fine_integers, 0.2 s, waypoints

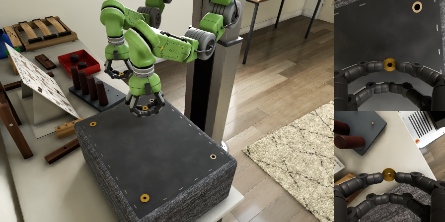R 424 30 211, 0 -1 -100, -83 55 -1, 15, tips 18 -16 131, 18 16 131, -18 6 130, -18 -7 130. L 470 304 229, 0 -1 -100, -95 30 0, 15, tips 18 16 131, 18 -16 130, -18 -6 129, -18 6 130. Base. Camera 769 845 744, -44 -63 -64, -82 58 0
42432,3025,21071,14819,-27656,135,1529,1847,-1558,13091,1842,1570,13082,-1842,563,12980,-1842,-653,12997,46980,30354,22923,18526,-25358,90,1544,1844,1587,13092,1842,-1557,13049,-1842,-608,12949,-1842,603,12953,0,0,0

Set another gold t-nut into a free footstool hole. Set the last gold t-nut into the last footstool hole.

41842,7333,21670,16041,-27021,-6,82,1847,-1196,12916,1842,944,12775,-1842,122,12700,-1842,-206,12718,46065,36014,23119,19943,-24279,3,73,1844,1169,12830,1842,-920,12724,-1842,-187,12694,-1842,186,12697,-4,-13,-4
